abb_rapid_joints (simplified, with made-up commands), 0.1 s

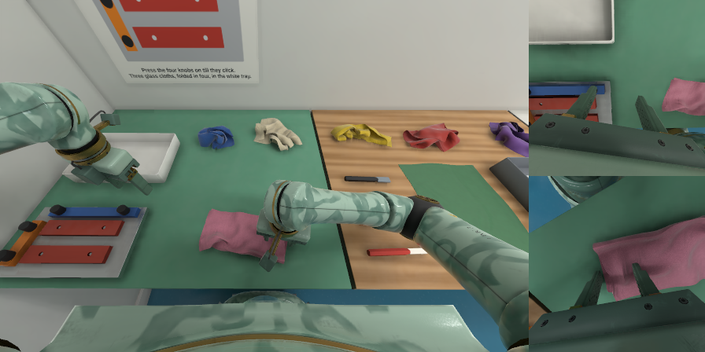R joints 56 20 -77 128 107 -140 -18, 298 -40 813, 0 2 -100, 21 98 2, 54. L joints 88 74 -79 127 123 -111 74, 395 324 924, 0 0 -100, -25 -97 0, 70. Torso joints 268. Base. Head 0 55. Camera 167 0 1292, 57 0 -82, 0 -100 0
T_ROB_R: MoveAbsJ [56.1,20.0,-77.4,127.9,106.6,-139.5,-18.0], v10, fine, tool0;
T_ROB_R: g_MoveTo 53.8;
T_ROB_L: MoveAbsJ [88.3,74.4,-79.2,127.2,122.6,-110.8,74.1], v10, fine, tool0;
T_ROB_L: g_MoveTo 69.8;
Set_torso [268.1];
Set_base [0.0,0.0,0.0];
Set_head [-0.1,55.0];

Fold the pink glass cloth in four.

T_ROB_R: MoveAbsJ [55.9,19.3,-77.6,127.1,106.1,-139.4,-18.1], v40, fine, tool0;
T_ROB_R: g_MoveTo 52.7;
T_ROB_L: MoveAbsJ [88.2,74.5,-79.2,127.1,122.6,-110.8,74.0], v10, fine, tool0;
Set_base [0.0,0.1,0.0];
Set_head [-0.2,55.1];
